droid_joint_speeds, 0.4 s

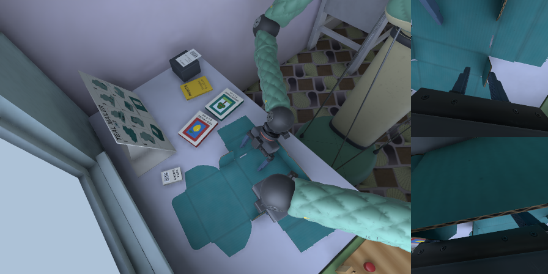R joints 23 31 -52 106 11 -80 62, 704 -128 18, 50 -7 -87, 14 99 0, 110. L joints 74 27 -100 84 80 -67 51, 813 46 92, -1 -9 -100, 14 99 -9, 40. Torso joints 867. Base. Camera 988 110 839, -21 -45 -87, -79 60 -12

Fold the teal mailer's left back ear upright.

[0.00, 0.00, 0.00, 0.00, 0.00, 0.00, 0.00, 0.00, -0.06, -0.20, -0.04, -0.13, -0.05, 0.05, 0.09, 0.64, 0.002, 0.000, 0.000, 0.000]
